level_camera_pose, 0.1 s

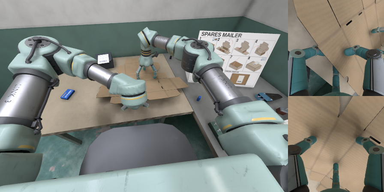R 13 458 547, 0 100 0, 16 0 -99, 110, tips 0 -64 146, 54 35 147, -54 30 147. L -50 435 300, -7 88 46, -14 -47 87, 45, tips 0 31 133, 26 -15 132, -26 -15 133. Base. Head -6 52. Camera 482, 0 79 61, 100 0 0
R503614387500600500516500401110t500500500i500500500m500500500 L488609325493588546486453587045t500500500i500500500m500500500 B500500500 E500500

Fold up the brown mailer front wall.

R507609381499600507516507402110i501497499m499501500 L488611324493588546486453587045
